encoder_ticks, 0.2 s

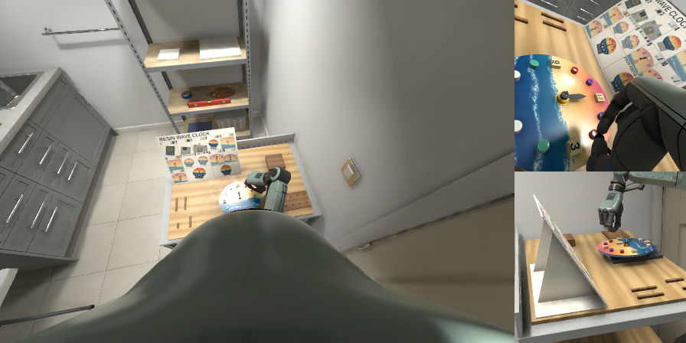R joints 17 4 93 35 -85 -71, 529 -7 94, 0 0 -100, 57 82 0, 1, tips 22 41 128, 25 68 131, 8 54 75, -13 52 68. Torso joints 825. Base. Camera 99 -3 971, 53 -2 -85, -4 -100 0
2239,2097,3108,2446,1080,1238,1,22,41,128,25,68,131,8,54,75,-13,52,68,825,0,0,2048

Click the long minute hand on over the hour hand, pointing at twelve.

2223,2115,3087,2460,1033,1165,0,23,47,126,26,62,128,8,54,76,-13,51,68,825,0,0,2048
